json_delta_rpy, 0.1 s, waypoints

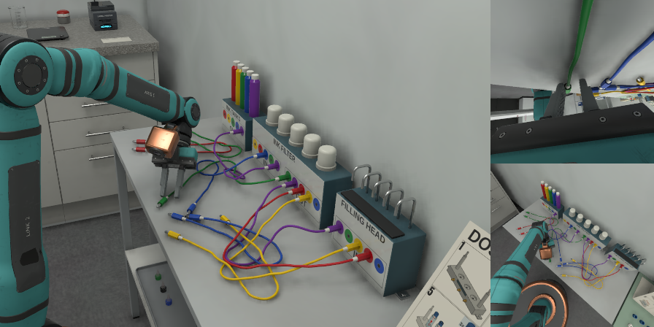R 436 242 19, -30 -63 -71, 90 -43 0, 26. Camera 240 -906 710, 29 84 -46, 95 -32 2

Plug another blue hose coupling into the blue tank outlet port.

{"arm": {"position": {"x": 2.5, "y": -2.4, "z": 16.4}, "rotation": {"roll": 0.1, "pitch": -0.1, "yaw": 0.1}}}
